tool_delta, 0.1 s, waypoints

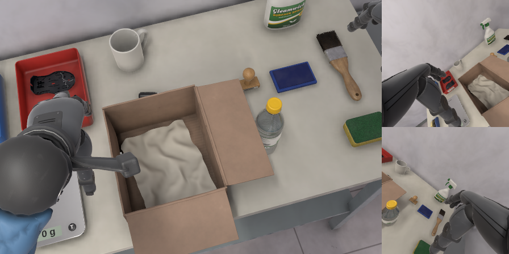R 296 644 456, 0 100 0, -26 0 97, 96, tips 17 -13 122, 29 106 124, 6 107 125, -18 107 121. L -177 556 239, -3 100 2, 23 2 -97, 96, tips 17 13 122, 29 -106 123, 6 -107 125, -18 -107 121. Camera 1799, -4 90 43, 100 4 0

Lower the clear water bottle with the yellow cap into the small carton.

R500500500500500500500 L523490514507492510500
